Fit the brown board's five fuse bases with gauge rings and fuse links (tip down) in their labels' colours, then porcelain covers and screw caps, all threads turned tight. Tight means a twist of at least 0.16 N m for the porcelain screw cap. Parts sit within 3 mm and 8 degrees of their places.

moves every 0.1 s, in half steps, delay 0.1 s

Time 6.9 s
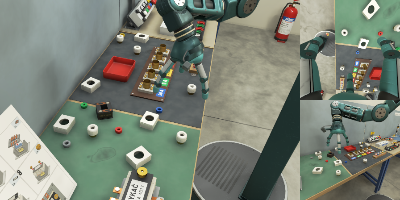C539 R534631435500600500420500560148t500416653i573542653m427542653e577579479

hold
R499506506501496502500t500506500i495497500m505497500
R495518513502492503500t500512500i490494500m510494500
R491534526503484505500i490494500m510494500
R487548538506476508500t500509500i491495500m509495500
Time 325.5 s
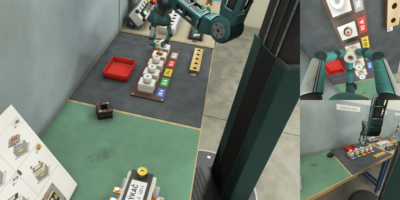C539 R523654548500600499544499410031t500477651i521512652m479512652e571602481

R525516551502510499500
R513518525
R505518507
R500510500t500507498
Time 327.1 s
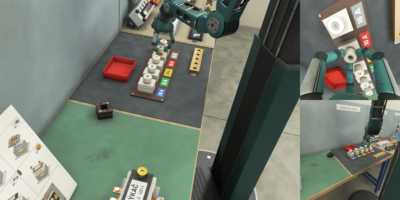C539 R525667556500600500540500408031t500477651i521512652m479512652e569601485

R499500503500518500500
R501500502500540500500
R500500500500566500500
R498502501500588500500
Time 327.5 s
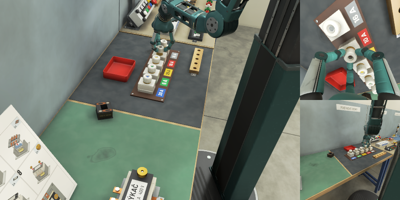C539 R526667556500600500512500401030t500477651i521512652m479512652e568601486

R498502501500602500500
R498500501500608500500
R498502501500610500500
R498502501500610500500
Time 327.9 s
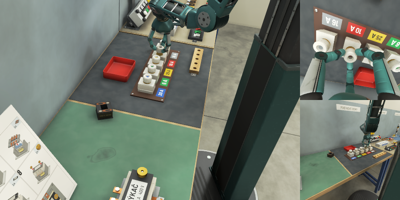C539 R526667556500600501438500422030t500477651i521512652m480512652e559597494

R497500502498610501500
R497500502498612501500
R497502502498612501500
R497502502498612501500
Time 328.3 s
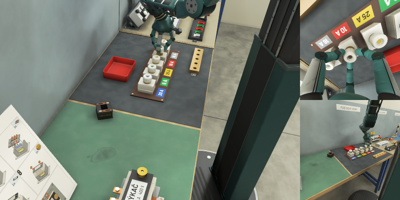C539 R526667556500600501400500493030t500477652i521512652m480512652e549590506

R498500504498610501500
R498500504498612501500
R498502504499612503500
R498500501499610503500
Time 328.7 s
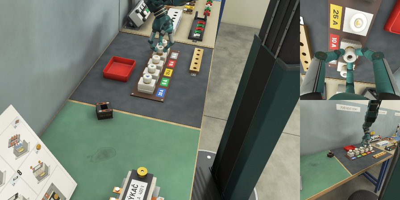C539 R526667556501600501428500569030t500476652i521512652m480511652e546582518

R498500501499612503500
R498502504499612503500
R498502504501612504500
R499500503501612504500
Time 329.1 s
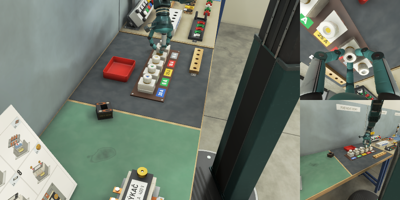C539 R526667556502600500503499600030t500476652i520512652m480511652e554584519

R499500503501612504500
R498502504502612503500
R498502504502612503500i489492495m511494495
R498500501502612503500i489492495
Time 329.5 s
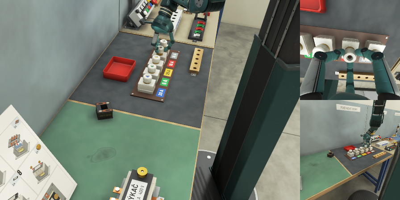C539 R526667556501600500576499565030t500476652i520511652m480511652e563593509

R499500503502612503500i490492495
R498502504502612503500i489492495
R499500503503612501500i490492495
R498500501503610501500t500508497i490492495
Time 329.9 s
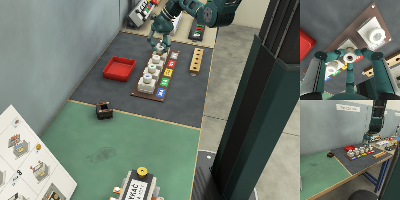C539 R526667556501600500599499487030t500476652i519511652m480512652e569599494

R498500501501602502500i490492495m512493495
R498500501501594502500i490492495
R498500501503576501500i490492495
R498500504503540501500i490492494m512492494
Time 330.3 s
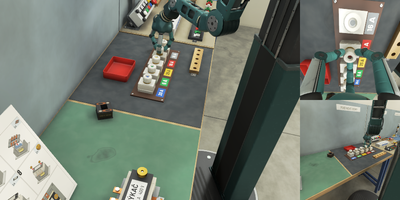C539 R526667556500600500568500427030t500476652i520511652m480512652e570601486

Ri490492494m512492494
Ri490492494m511492494
R498500504500500500500i490492495m511492495
Ri490492495m511492495
Ri490491495m511492495
R500500500i490491495m511492495
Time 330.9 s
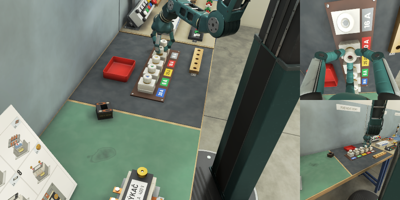C539 R526668556500600500564500423030t500477652i520512651m480512652e570601486

Ri490491495m511492495
Ri490491495m511492495
Ri490491495m511492495
Ri490491495m511492495
Ri490491495m511492495
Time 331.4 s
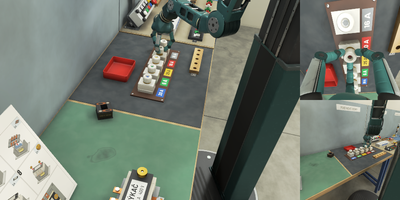C539 R526668556500600500564500423030t500476652i520512651m480512652e570601486

Ri490491495m511491495
Ri490491495m511491495
Rt500506498i492493496m509493496
Rt500502499i497497499m503497499
R498500504500496500500t500499500i501500500m499500500
R498500504500480500500t500499500m499501500
R499500503500462500500t500498500i501501500m499501500
R501502502500438500500t500497500i501501500m499501500
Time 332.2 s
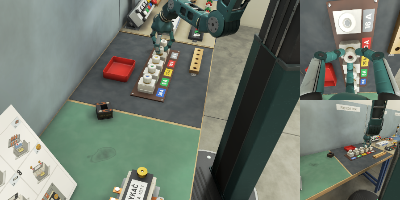C539 R525667556500600500572500430034t500475652i522513652m477513652e570601487

R500502500499416498500i502501500m499501500
R500500500500402500500m499501499
R500500500500394500500t500499500i502501500m498501500
R501500502500390500500t500499500
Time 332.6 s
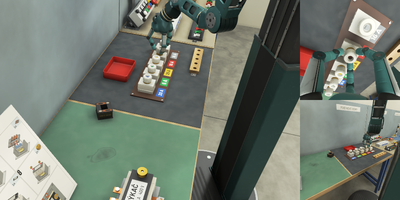C539 R526668556500600500599500487038t500472652i523514652m476514652e568599495

R499498503500390500500t500498500i502501500
R498500501500390500500
R500500500499388498500
R500500500499390498500m499501500
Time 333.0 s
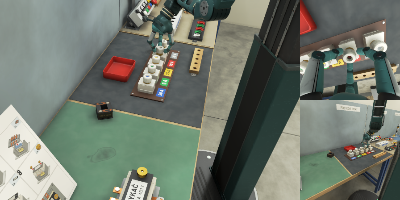C539 R525668556500600501576499565041t500471652i525515652m475514652e562592510

R500498500499392498500
R500498500499390498500
R498500501499390498500
R497500499500390500500
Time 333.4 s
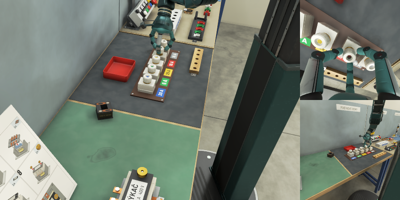C539 R526668556500600501502499600043t500470652i525515652m474515652e553583520

R499498498500390500500
R499498498499390498500
R499500498499390498500
R499500498500390500500
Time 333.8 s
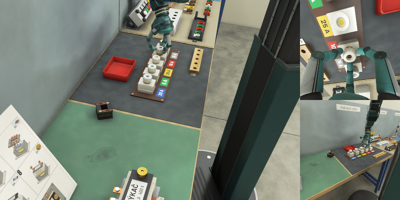C539 R525667556500600500428500569043t500470652i525515652m474515652e546581518

R500500500500390500500
R500500500502392499500
R502500499502392499500
R501500497502390499500
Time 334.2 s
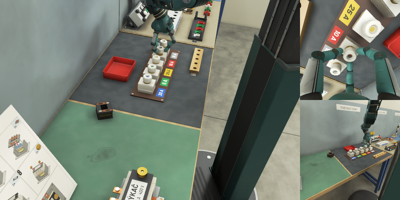C539 R525667556500600500400500493043t500470652i525515652m474515652e549590506

R501500497500390500500
R502500499500390500500
R502500499500390500500
R502502499500390500500
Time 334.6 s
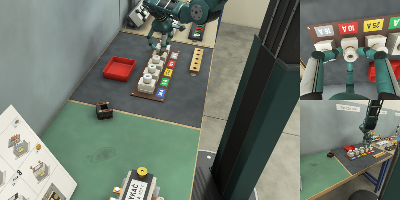C539 R525667556500600500438500421043t500470652i525515652m474515652e559598493

R502502499501390502500
R502500499503396501500
R500500500501406502500
R500500500500420500500
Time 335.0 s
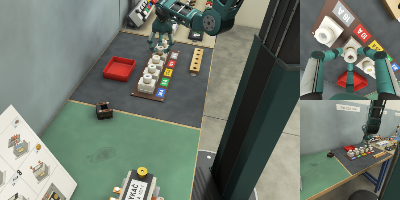C539 R525668556500600500514500401043t500470652i525515652m474515652e568601486

R501500502502452499500
R501500502
hold
hold
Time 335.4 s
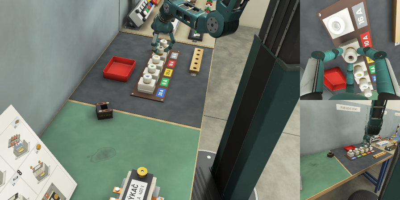C539 R525667556500600500542500409043t500470652i525515652m474515652e569601486

hold
hold
R502500499
hold
R502500499
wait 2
Rt500499500
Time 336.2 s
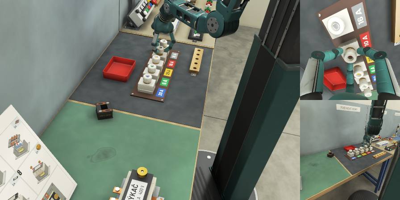C539 R526667556500600500542500409043t500470652i525515652m474515652e569601485

Rt500504500i496498500m504498500
R500500500500502500500
R500500500501508502500m504498500
R500500500501512502500t500504500i496498500m504498500
R500500500500520500500i496498500m501500500
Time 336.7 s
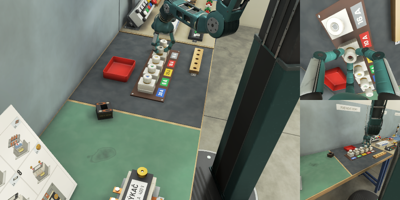C539 R526667556500600501537501407034t500475652i522513652m477513653e569601485

R500500500499534498500t500504501
R500500500498560501500t500501500i498499499m504498499
R497502499498586501500t500505498i492496497m511494496
R497502499500602500500t500508496i488494494m514492494
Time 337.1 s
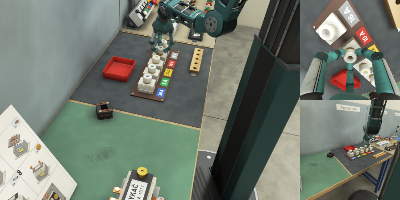C539 R526668556500600499494499400032t500476653i520512652m478513653e566600487

R498500501502608499500t500509496i487493494m514492494
R498500501500610500500t500510496i486492493m515492493
R498498501500612500500t500511495i484491492m516491492
R498498504500612500500
